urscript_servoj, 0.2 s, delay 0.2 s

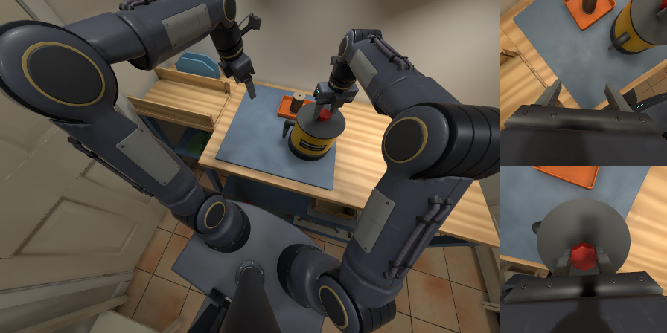R joints -40 49 -21 60 -2 82 173, 536 10 189, 0 0 -100, 54 -84 0, 42. L joints 0 4 0 92 -12 70 -29, 452 278 266, 26 -15 -95, -48 -87 0, 80. Torso joints 499. Base. Camera 29 31 633, 41 22 -89, 47 -88 0
servoj([-0.7048, 0.8498, -0.3722, 1.0458, -0.0401, 1.4260, 3.0114]) # right
rq_move(158) # right
servoj([-0.0017, 0.0617, -0.0086, 1.5991, -0.2021, 1.2182, -0.5141]) # left
rq_move(69) # left
set_torso([0.499])
set_base([0.000, 0.000, 0.0000])

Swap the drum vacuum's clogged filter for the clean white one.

servoj([-0.7110, 0.8537, -0.3829, 1.0453, -0.0327, 1.4257, 3.0185]) # right
rq_move(120) # right
rq_move(68) # left
set_base([0.000, 0.000, -0.0001])
